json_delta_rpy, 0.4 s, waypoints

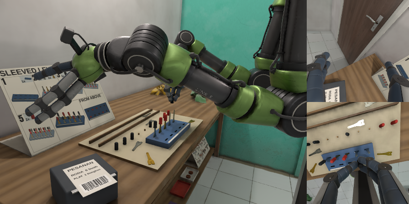R 434 -50 152, 0 0 -100, -14 -99 0, 0, tips 0 -8 146, 12 9 146, -12 11 147. L 509 474 261, 65 57 -50, 75 -58 32, 126, tips 0 75 145, 12 -74 147, -12 -74 147. Base. Camera 109 739 364, 44 -86 -27, -88 -47 4

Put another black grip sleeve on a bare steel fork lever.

{"right": {"position": {"x": 1.4, "y": 8.3, "z": -27.5}, "thumb": {"thumb_x": 0.0, "thumb_y": 5.9, "thumb_z": -2.0}, "index": {"index_x": 0.0, "index_y": -1.6, "index_z": -1.1}, "middle": {"middle_x": 0.0, "middle_y": -6.7, "middle_z": -2.8}}, "left": {"position": {"x": -0.2, "y": -0.1, "z": 0.1}, "index": {"index_x": 0.0, "index_y": -0.1, "index_z": 0.0}}, "base": {"forward": 0.2, "left": -0.1, "turn_left": 0.0}}
